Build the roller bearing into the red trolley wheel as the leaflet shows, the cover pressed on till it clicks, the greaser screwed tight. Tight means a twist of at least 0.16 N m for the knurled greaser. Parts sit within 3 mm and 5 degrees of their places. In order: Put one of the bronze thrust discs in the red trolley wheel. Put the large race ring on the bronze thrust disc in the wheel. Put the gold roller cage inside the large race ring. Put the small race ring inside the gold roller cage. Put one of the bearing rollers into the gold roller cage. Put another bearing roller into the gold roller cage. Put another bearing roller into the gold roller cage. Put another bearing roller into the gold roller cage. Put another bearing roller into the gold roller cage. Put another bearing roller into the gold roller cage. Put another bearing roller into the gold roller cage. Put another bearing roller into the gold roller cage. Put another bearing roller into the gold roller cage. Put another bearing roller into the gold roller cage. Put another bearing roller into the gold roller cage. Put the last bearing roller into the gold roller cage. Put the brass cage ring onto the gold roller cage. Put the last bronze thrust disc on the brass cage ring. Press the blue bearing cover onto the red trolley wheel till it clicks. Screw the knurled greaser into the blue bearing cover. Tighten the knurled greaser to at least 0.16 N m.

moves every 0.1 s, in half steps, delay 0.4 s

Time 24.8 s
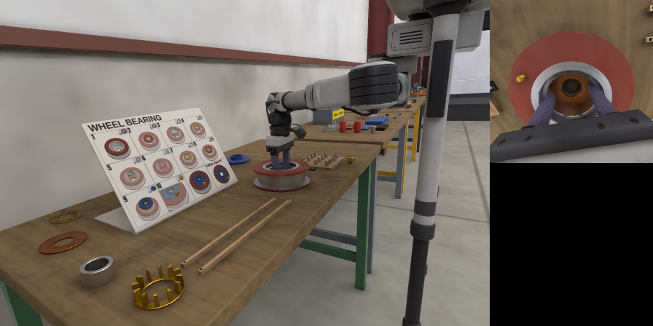C515 R526576486500600502443501418063e564507403

hold
R502498500
R502486500
R500470500
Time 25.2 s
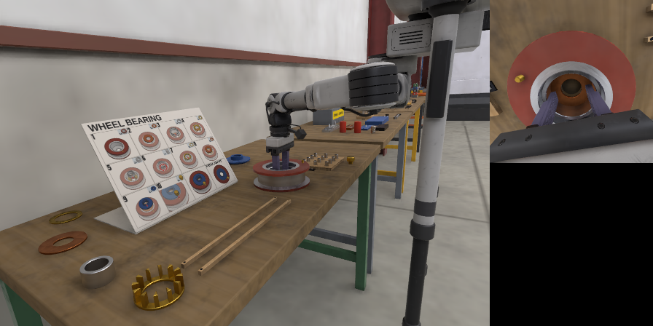C515 R526576486500600502443501418053e564507403

R500460500
R500456502
R500452502e500484502
R500452500
R500468500
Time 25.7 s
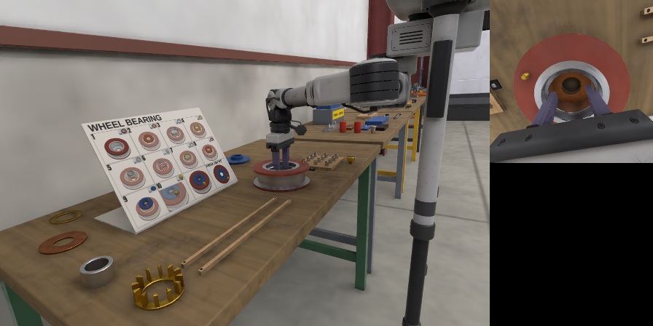C515 R526573486500600502443501418053e564506403

hold
hold
hold
B500501500
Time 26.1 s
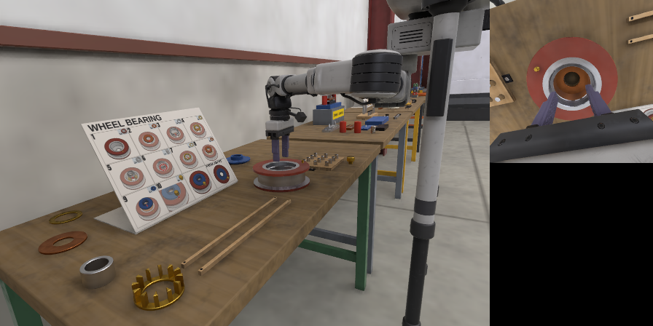C515 R526562486500600502443501418053e565502403

B499504500
B499508500
B499512500
B499517500
B498521500
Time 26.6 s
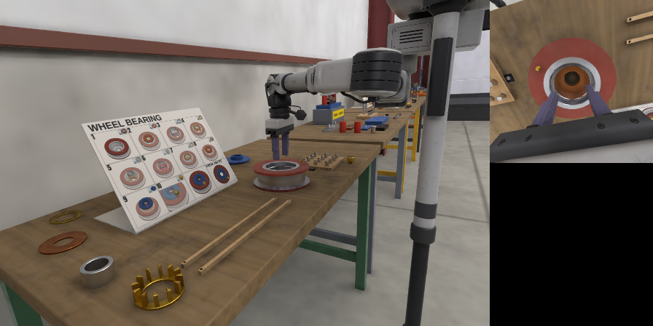C515 R526562486500600502443501418053e565501403

B498524500
B498527500
B497531500
B497534500
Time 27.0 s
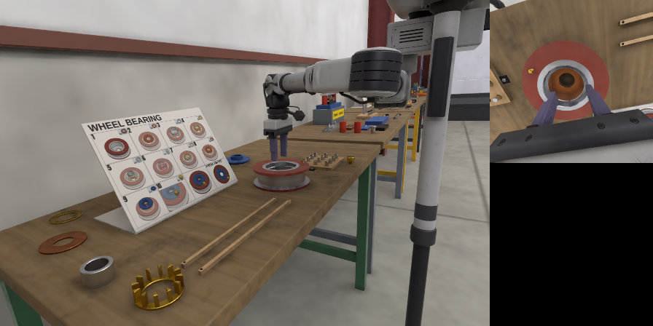C515 R524562482500600501443501418053e563501399

B497537500
B497539500
B496541500
B496543500
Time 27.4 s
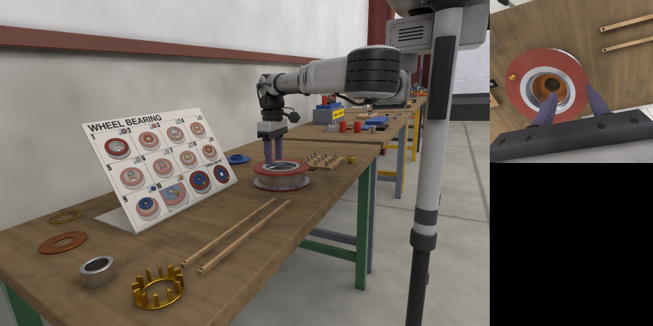C515 R518562472500600501443501418053e557501389

B496544500
B496545500
B496546500
B496546500
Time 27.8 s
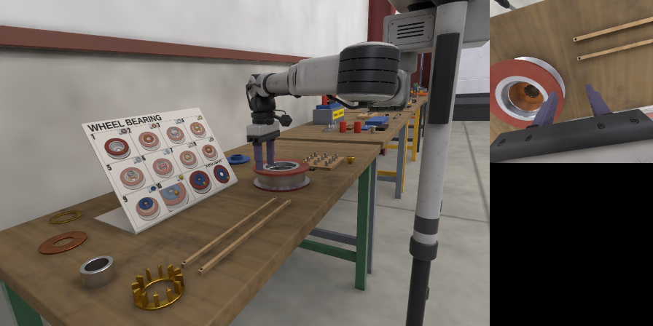C515 R510562457500600502443501418053e549501375

B496545500
B496544500
B497543499
B497542499
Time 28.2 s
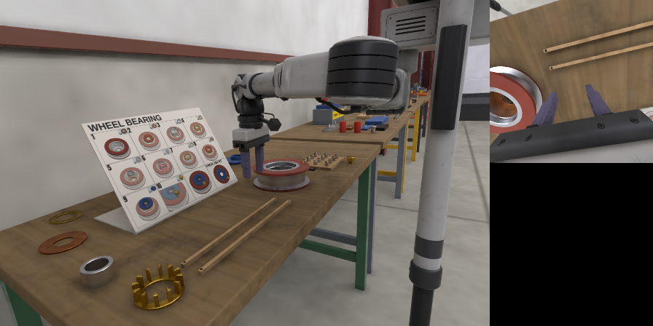C515 R501562441500600502443501418053e540501358

B497540500
B496538500
B497535500
B497532500
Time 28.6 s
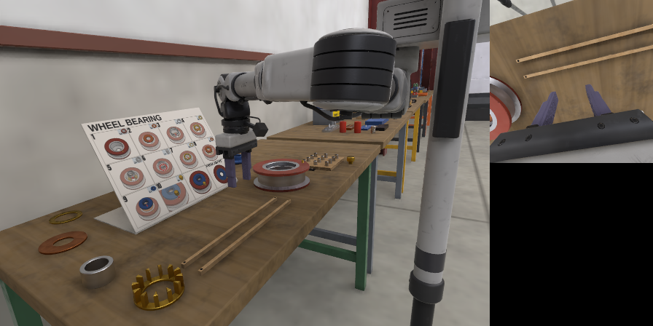C515 R491562424500600502443501418053e530501342

B498529500
B498525500
B498522500
B498518500
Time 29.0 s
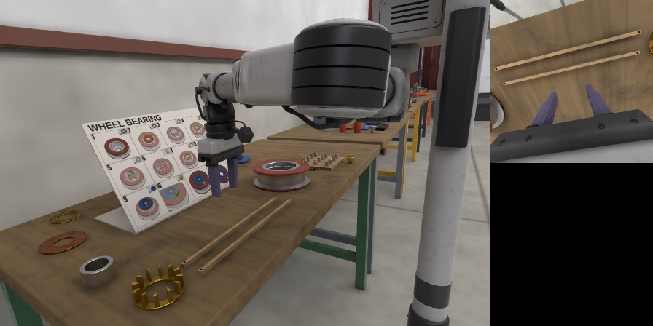C515 R483562410500600502443501418053e522501328

B499514500
B499509500
B499505500
hold
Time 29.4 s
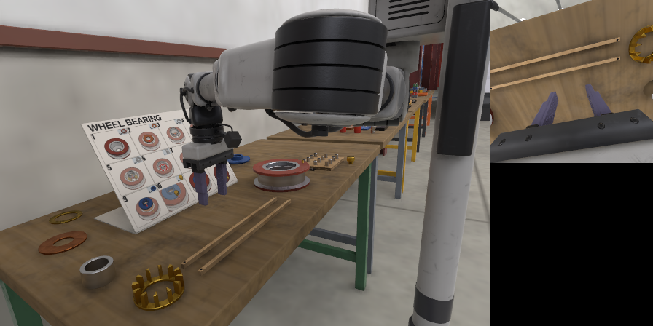C515 R478562400500600502443501418053e517501318

hold
hold
hold
hold
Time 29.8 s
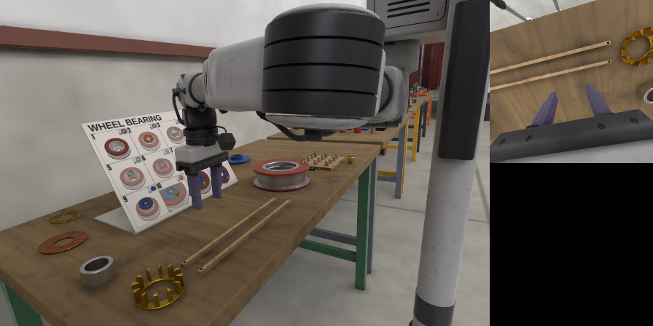C515 R476562397500600502443501418053e515501314

R494500483500492500473
R487502466500482500500
R481502447500474500500
R475502436500468500500
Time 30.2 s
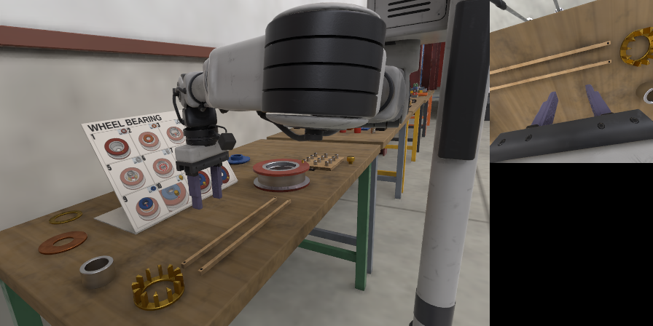C515 R476562397500600502443501418053e515501314

R473504430500464500500
R473504428500464500500
R473504428498464498500
R473504428498464498500
